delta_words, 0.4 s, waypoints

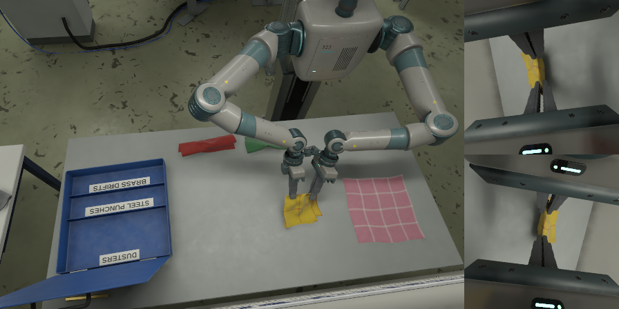R 284 1088 373, 12 87 -49, 9 -50 -86, 2. L 366 1100 375, -15 85 -51, -9 50 86, 7. Base. Camera 2045, 3 89 45, 100 -4 0

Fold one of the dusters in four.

R left 4 down 20 away 27 tipright 1 close 2 L left 3 down 20 away 27 tipright 1 open 1 B500500500
